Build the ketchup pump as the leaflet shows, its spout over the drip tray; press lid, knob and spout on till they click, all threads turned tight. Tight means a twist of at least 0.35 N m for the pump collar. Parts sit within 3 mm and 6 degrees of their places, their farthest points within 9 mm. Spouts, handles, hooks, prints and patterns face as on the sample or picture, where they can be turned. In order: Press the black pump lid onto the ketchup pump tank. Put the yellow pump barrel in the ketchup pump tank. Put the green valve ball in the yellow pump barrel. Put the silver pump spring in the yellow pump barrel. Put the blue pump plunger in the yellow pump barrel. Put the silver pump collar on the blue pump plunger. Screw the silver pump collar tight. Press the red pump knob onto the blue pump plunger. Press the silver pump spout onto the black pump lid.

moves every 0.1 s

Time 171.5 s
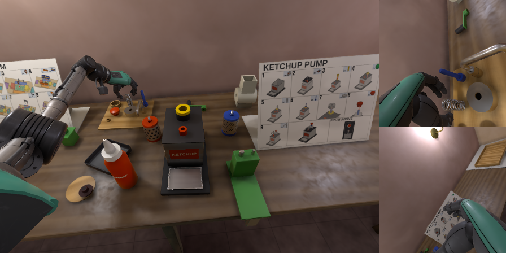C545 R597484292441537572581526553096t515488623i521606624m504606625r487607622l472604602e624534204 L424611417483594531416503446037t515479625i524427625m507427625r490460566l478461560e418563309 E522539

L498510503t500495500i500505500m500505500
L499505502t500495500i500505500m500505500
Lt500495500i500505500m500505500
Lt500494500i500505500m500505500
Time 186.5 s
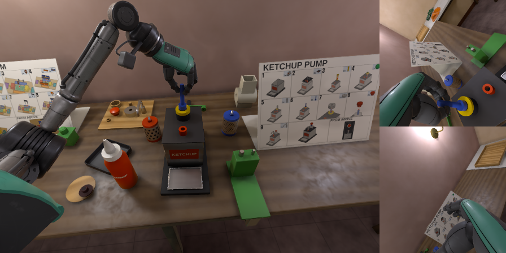C545 R597484292441537572581526553096t515488623i521606624m504606625r487607622l472604602e624534204 L492569357500597525400500502006t514465624i524444626m506445625r490458559l478460554e416568304 E522539

L500503500
L500503500
hold
L500500500
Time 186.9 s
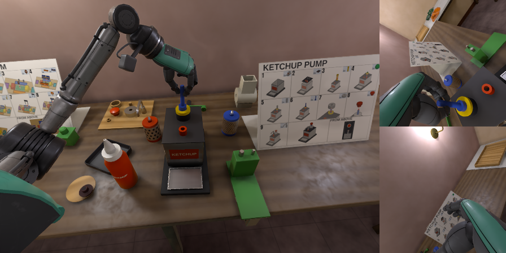C545 R597484292441537572581526553096t515488623i521606624m504606625r487607622l472604602e624534205 L492570357500597526400500502005t514465624i524444625m506445625r490458559l478460554e415569304 E522539

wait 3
Lt503494498
hold
hold
L499502500501500500500t503489497i499506498m500504498l500500499
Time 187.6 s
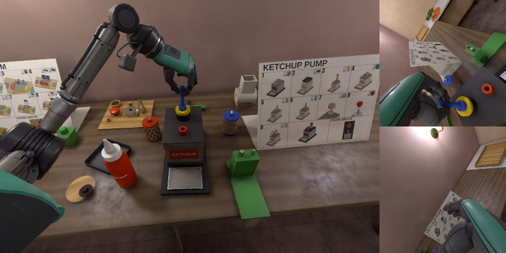C545 R597484292441537572581526553096t515488623i521606624m504606625r487607622l472604602e624534204 L492570357500597525400500503006t514465624i524444625m506445625r490458559l478460554e415569304 E522539

L498505499502500498500t503488497m500505498r500499499l500499498
L497508498503500497500i498507498r500499498
L497511497503500497500
L497513498502500498500i498507497
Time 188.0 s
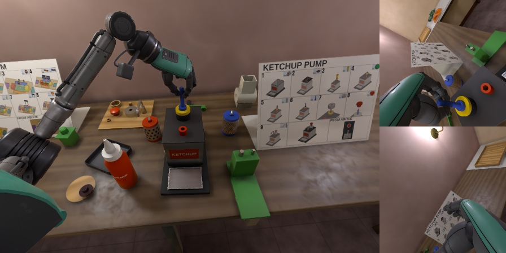C545 R597484292441537572581526553096t515488623i521606624m504606625r487607622l472604602e624534205 L492572357504595529400503503004t514464624i523445626m506445625r490457557l478459552e412571301 E522539

L498514500
L500515501
L500515501
L500515501
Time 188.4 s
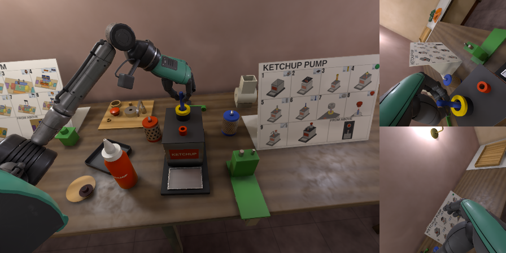C545 R597484292441537572581526553096t515488623i521606624m504606625r487607622l472604602e624534205 L491576356505595530400504503004t514464624i523445625m506446625r490457557l478459552e411572299 E522539

L500514501
L500514500
L499513500
L499510501
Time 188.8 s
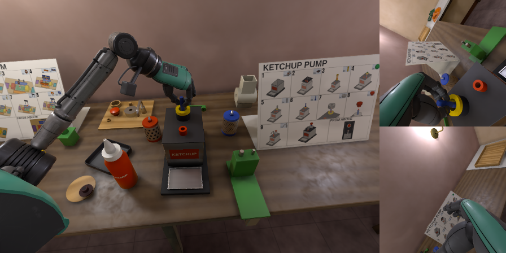C545 R597484292441537572581526553096t515488623i521606624m504606625r487607622l472604602e624534205 L491580356505595530400504503004t514465624i523445625m506446625r490457557l478459552e410574297 E522539

L500507501
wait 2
Lr499499499l500500499
Lt502495498i499503499m500502499r500500499
L500503500t500501500i500499500m500499500r500501500l500500501
Lr500500501l500500501
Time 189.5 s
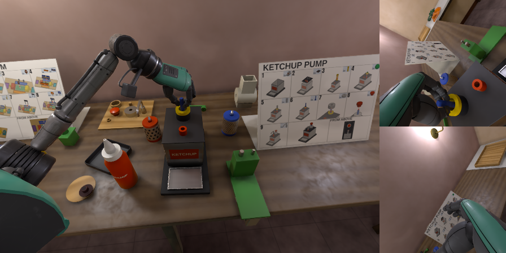C545 R597484292441537572581526553096t515488623i521606624m504606625r487607622l472604602e624534205 L491581356505595530400504503006t514465624i523444625m506445625r490457556l478459551e410574297 E522539

L500501500t500501500i500498500m500498500
L500497500t500502500i500498500m500498500
L500491500t500503500i500497500m500496500
L500484500t501508500i500490500m500489500r500502503l501502502
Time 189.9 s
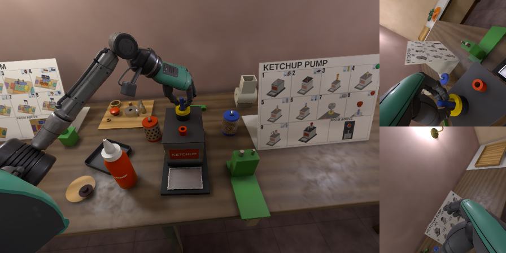C545 R597484292441537572581526553096t515488623i521606624m504606625r487607622l472604602e624534204 L491580356505595530400504503010t514467624i523442625m506443625r490457557l478458552e410573297 E522539

L500479500501500500500t501513500i500486500m500485500r500501503l501501503
L500482500t501516500i500482500m500482500r500503504l501503504
L500488500t500518500i500482500m500482500r500502504l501501505
L499494500t500512500
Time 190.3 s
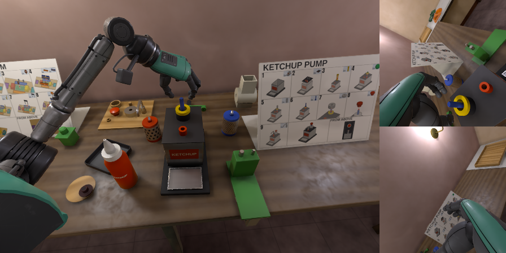C545 R597484292441537572581526553096t515488623i521606624m504606625r487607622l472604602e624534204 L491572356505595531400504503047t515484624i524422625m506423625r490460562l479461556e411571300 E522539

Lr500500502l500499503
Lr500500502l500500502
hold
Lr500500502
Lr500499501
Lr500499501
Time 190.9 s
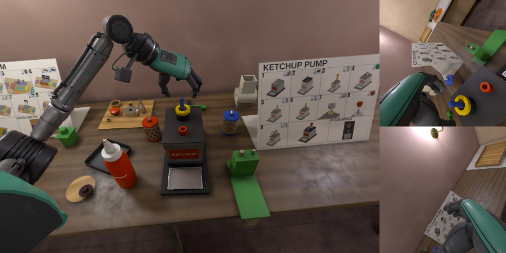C545 R597484292441537572581526553096t515488623i521606624m504606625r487607622l472604602e624534204 L491572356505595531400504503060t515491624i524416625m506416625r490461565l479461560e411571300 E522539

L501501500
hold
hold
hold
L496497502499498500500t500505500i500494500m500494500
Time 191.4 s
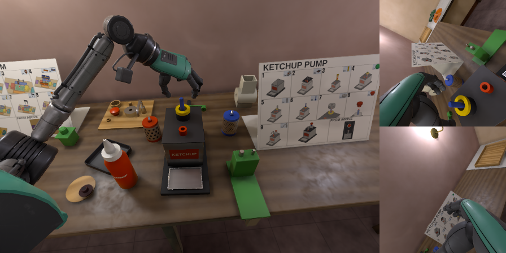C545 R597484292441537572581526553096t515488623i521606624m504606625r487607622l472604602e624534204 L491572356505595530400504503060t515491624i524416625m506416625r490460566l479461560e411571300 E522539

L490495507499496500500t500511500i500488500m500488500
L479497516497493500500t500512500i500488500m500488500
L469500523496490500500
L461504529496488500500
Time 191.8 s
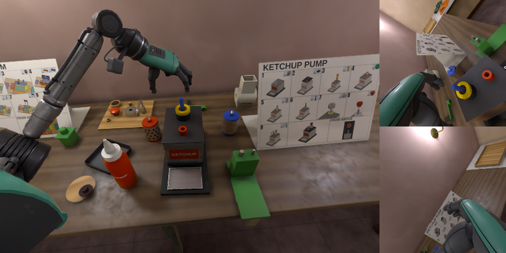C545 R597484292441537572581526553096t515488623i521606624m504606625r487607622l472604602e624534204 L481571364501596526401504490085t515503624i524403625m506403625r490460566l479461560e409569300 E522539

L457507532495487500500
L456508532495487500500
L456509532496487500500
L457510532496487500500
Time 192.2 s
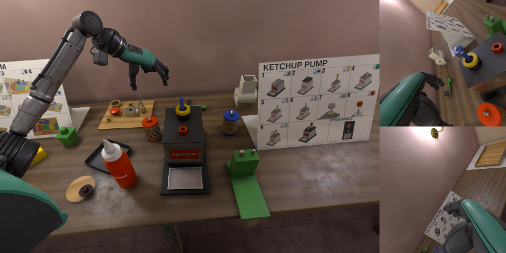C545 R597484292441537572581526553096t515488623i521606624m504606625r487607622l472604602e624534204 L462575378497598519404503471086t515504624i524403625m506403625r490460566l479461560e406566299 E522539

L457511532496487500500
L458514532496487499500
L458518532496487499500
L460523530496486499500
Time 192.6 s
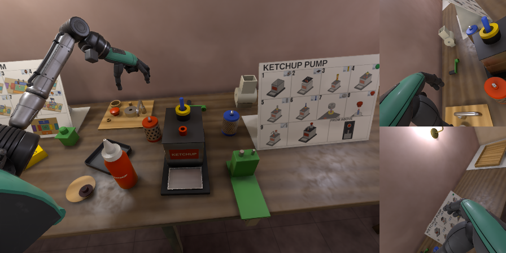C545 R597484292441537572581526553096t515488623i521606624m504606625r487607622l472604602e624534204 L444582392496599511412502453086t515504624i524403625m506403625r490460566l479461560e406564301 E522539

L463528528495485498500
L468535524495485498500
L474541521496485498500
L482544515496486498500
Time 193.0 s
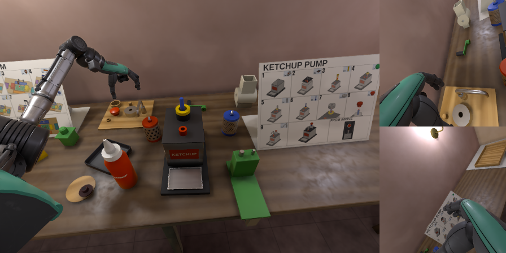C545 R597484292441537572581526553096t515488623i521606624m504606625r487607622l472604602e624534204 L431598401499600503424501435086t515504624i524403625m506403625r490460566l479461560e410563304 E522539

L488542510497487499500
L495533505498491499500
L498521502499495499500
L500510500500498500500
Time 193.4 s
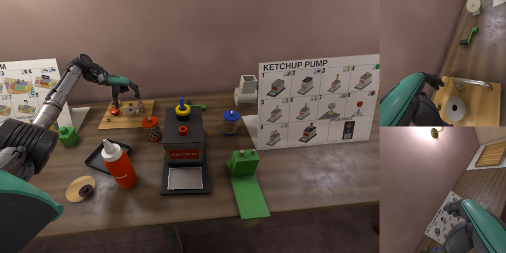C545 R597484292441537572581526553096t515488623i521606624m504606625r487607622l472604602e624534204 L429610403501600500432500426086t515504624i524403625m506403625r490460566l479461560e413566304 E522539

hold
hold
hold
L500506500t500497500i500503500m500503500
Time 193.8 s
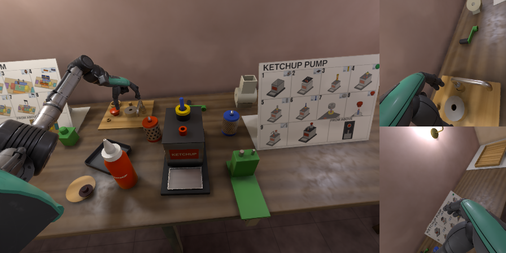C545 R597484292441537572581526553096t515488623i521606624m504606625r487607622l472604602e624534204 L429610403500600500432500426086t515504624i524403625m506403625r490460566l479461560e413566304 E522539

L500513500t500495500i500505500m500506500
L500519500i500505500
L500520500t500496500i500505500m500505500
L500519500t500496500i500505500m500505500
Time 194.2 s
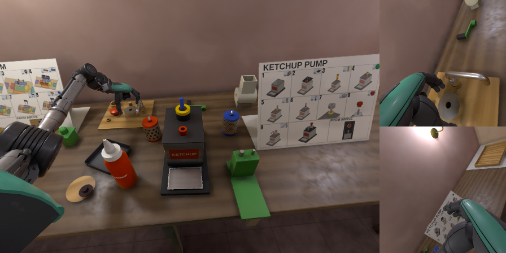C545 R597484292441537572581526553096t515488623i521606624m504606625r487607622l472604602e624534204 L429618403500600500432500426074t515498624i523409625m506410625r490460566l479461560e415568304 E522539

L500516500t500496500i500505500m500505500
L500511500t500496500i500505500m500505500
L500506500t500496500i500505500m500505500
Lt500496500i500505500m500505500
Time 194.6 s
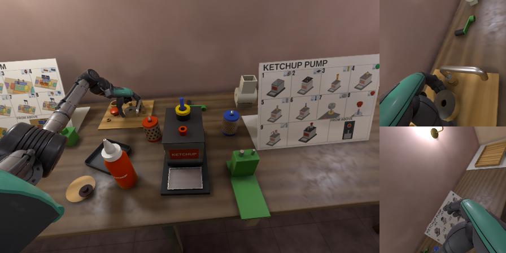C545 R597484292441537572581526553096t515488623i521606624m504606625r487607622l472604602e624534204 L429622403500600500432500426064t515494624i523415625m506415625r490460566l479461560e416569305 E522539

Lt500496500i500505500m500505500
Lt500496500i500505500m500505500
Lt500496500i500505500m500504500
Lt500496500i500505500m500505500
Lt500499500i500501500m501500500
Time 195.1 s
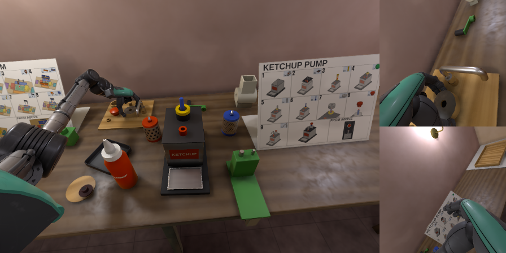C545 R597484292441537572581526553096t515488623i521606624m504606625r487607622l472604602e624534204 L429623403500600500432500426054t515490625i524422625m506422625r490460566l479461560e416569305 E522539

Lt501490499i500503499m500503499r500500499l500500499
L500499500t501481498i499507499m500507498r500500497l501500497
L500495500t502476497i499511499m500510498
L500489500m500510498r500500497
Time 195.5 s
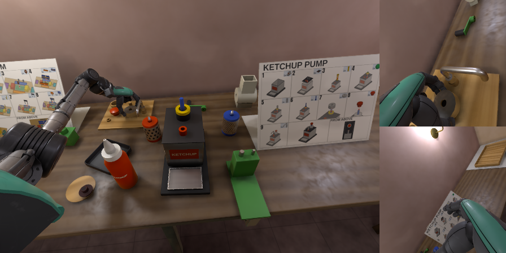C545 R597484292441537572581526553096t515488623i521606624m504606625r487607622l472604602e624534204 L429621403500600500432500426051t515487624i524421625m506422625r490460563l479461557e416569304 E522539

L500482500500499500500t501476496i499514498m500513497r500500497l501500497
L501477499500497500500
L502466498500495500500r500500497
L504457497500492500500t502476496r500500497l500500498
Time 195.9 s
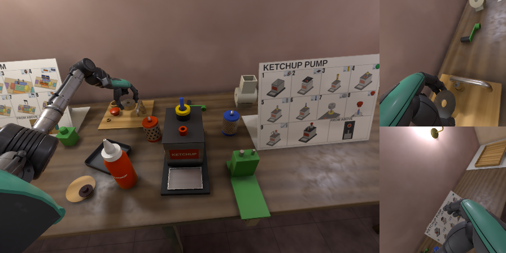C545 R597484292441537572581526553096t515488623i521606624m504606625r487607622l472604602e624534204 L429610403500600500436500423050t515488624i524422625m506422625r490460560l480461555e413568303 E522539

L509450494500490500500
L514449490500490500500
L520451485500490500500r499499498l500499498
L525455482499489500500
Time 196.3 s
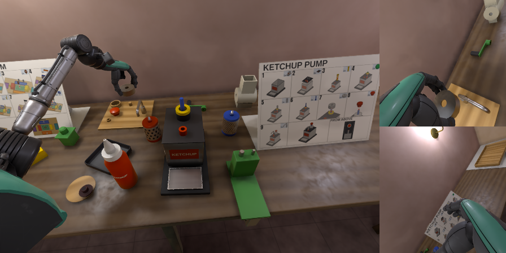C545 R597484292441537572581526553096t515488623i521606624m504606625r487607622l472604602e624534204 L436589398500600501449500414050t515488624i524422625m506422625r490460558l479460552e406566300 E522539

L530461479499489500500
L534465476500489499500e493495497
L537471473500489499500r500498499l500499499
L539475472499490500500
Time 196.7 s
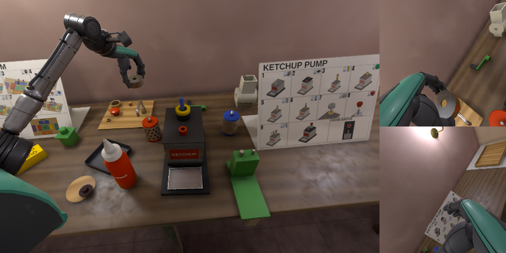C545 R597484292441537572581526553096t515488623i521606624m504606625r487607622l472604602e624534204 L451576387500600501463501407050t515488624i524422625m506422625r490458556l478459551e404564298 E522539

L542480471499491500500
L543483470499491499500
L544486469499491499500
L544488469500491500500
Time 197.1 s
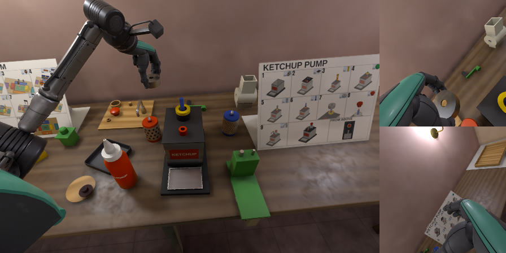C545 R597484292441537572581526553096t515488623i521606624m504606625r487607622l472604602e624534204 L469569374501600500476500403050t515488624i524422625m506422625r490458556l478459551e408565301 E522539

L543490469500490500500
L543493469499490500500
L541499472499490500500
L536505475499490500500e524503510
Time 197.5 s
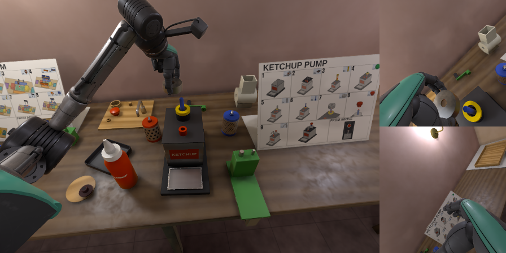C545 R597484292441537572581526553096t515488623i521606624m504606625r487607622l472604602e624534204 L487567361501600500491500400050t515488624i524422625m506422625r490458556l478459551e419568307 E522539

L524510483500492500500e511498506
L511511492500495500500e502499502
L502508498e499501499
hold
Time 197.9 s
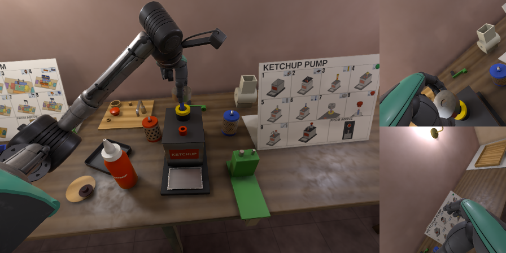C545 R597484292441537572581526553096t515488623i521606624m504606625r487607622l472604602e624534204 L492571358501600500498500400050t515488624i524422625m506422625r490458556l478459551e422568308 E522539

L500500500
hold
hold
L500500500
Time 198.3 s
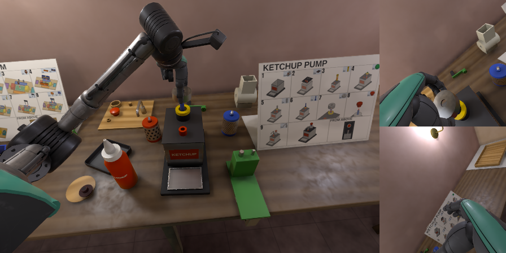C545 R597485292441537572581526553096t515488623i521606624m504606625r487607622l472604602e624534204 L492571358501600500497500400050t515488624i524422625m506422625r490458556l478459551e422568308 E522539

L499502500
L499504500
L500504500500500499500
L500505499
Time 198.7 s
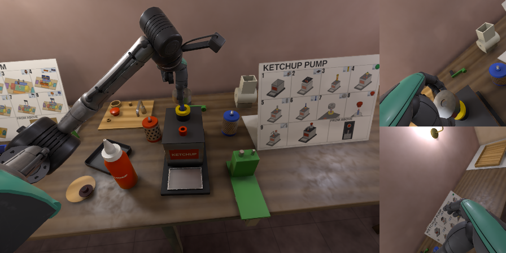C545 R597484292441537572581526553096t515488623i521606624m504606625r487607622l472604602e624534204 L492573358501600500497500400050t515488624i524422625m506422625r490458556l478459551e422569307 E522539

L500505499
L500505500
L500505500
L499505500
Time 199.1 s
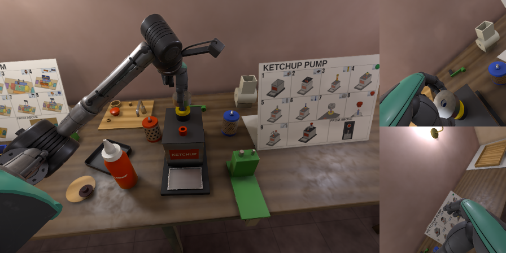C545 R597484292441537572581526553096t515488623i521606624m504606625r487607622l472604602e624534204 L492576358502600500497500400050t515488624i524422625m506422625r490458556l478459551e421570306 E522539

L500505500500499499500
L500505500
L500505499500500500500
L500499500500500500500
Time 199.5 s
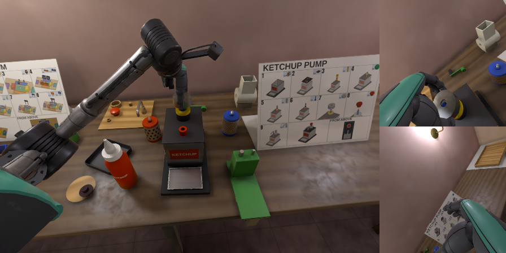C545 R597484292441537572581526553096t515488623i521606624m504606625r487607622l472604602e624534205 L492577358502600500498500400050t515488624i524422625m506423625r490458556l478459551e420570306 E522539

hold
hold
L500500500
hold
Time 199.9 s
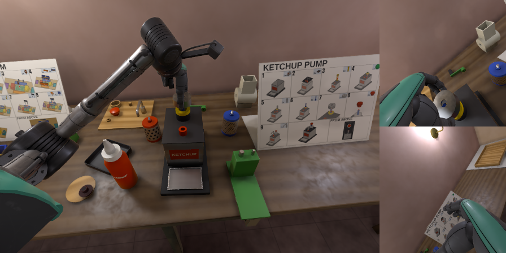C545 R597484292441537572581526553096t515488623i521606624m504606625r487607622l472604602e624534204 L492577358503600500498500400050t515488624i524422625m506423625r490458556l478459551e420570306 E522539

hold
hold
L500498500
L500496500t503476496i498513498l500499500
L500497500499501500500
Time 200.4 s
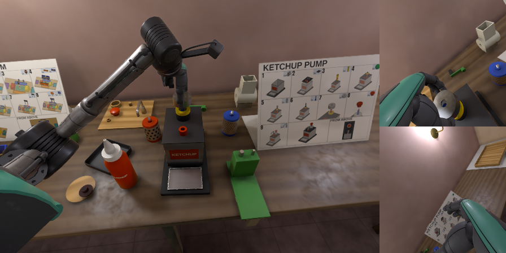C545 R597484292441537572581526553096t515488623i521606624m504606625r487607622l472604602e624534204 L492576358503600500498500400050t515488624i524422625m506423625r490458556l478459551e420570306 E522539

L500501500
L500503500
L500504499
L499505499
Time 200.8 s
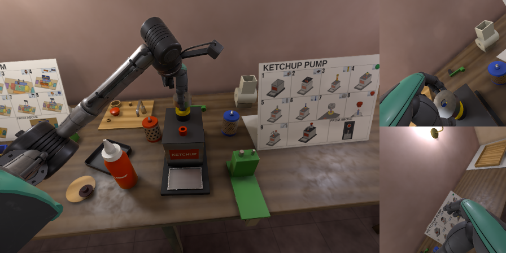C545 R597484292441537572581526553096t515488623i521606624m504606625r487607622l472604602e624534204 L492577358503600499497499400050t516488625i524422625m506423625r490458556l478458551e420570306 E522539

L499506499
L500499501
hold
hold
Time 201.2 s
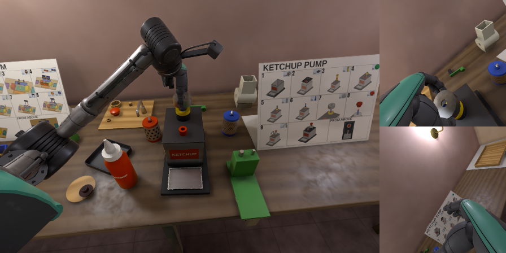C545 R597484292441537572581526553096t515488623i521606624m504606625r487607622l472604602e624534204 L492577358502600499497499400050t516488625i524422625m506423625r490458556l478458551e420570306 E522539

Lt500475496m500511498
hold
hold
hold
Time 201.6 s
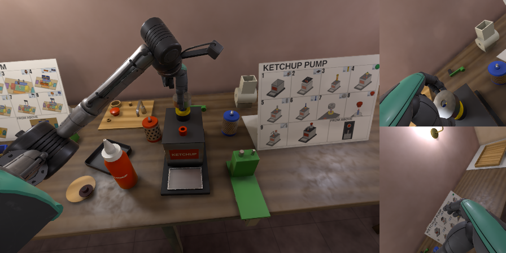C545 R597484292441537572581526553096t515488623i521606624m504606625r487607622l472604602e624534204 L492577358502600499497499400051t515488625i524422625m506422625r490458556l478458551e420570306 E522539

L500501500
L500502500
L500502500
hold
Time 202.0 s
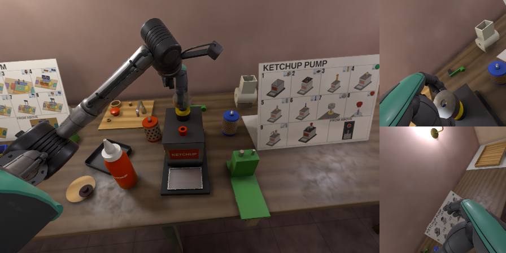C545 R597484292441537572581526553096t515488623i521606624m504606625r487607622l472604602e624534204 L492577358503600499497499400050t515488625i524422625m506422625r490458556l478458551e420571306 E522539

L500502500
L500501500
L500500499
L501500500
L500500500
L498499499
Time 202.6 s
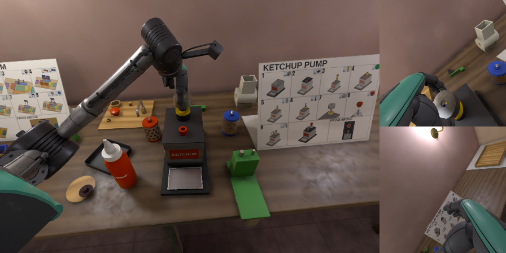C545 R597484292441537572581526553096t515488623i521606624m504606625r487607622l472604602e624534204 L492577358502600499497499400050t515488625i524422625m506422625r490458556l478458551e420570306 E522539

hold
L500498501
L501498503
hold
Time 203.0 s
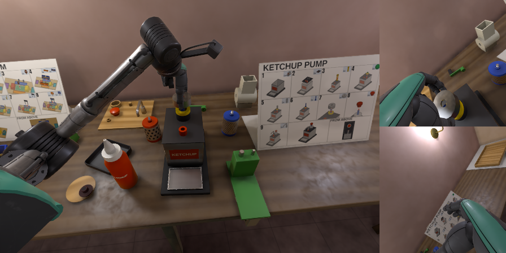C545 R597484292441537572581526553096t515488623i521606624m504606625r487607622l472604602e624534204 L492577358502600499497499400050t515488625i524422625m506422625r490458556l478458551e420570306 E522539

L500501500
hold
L500502500
L500502500
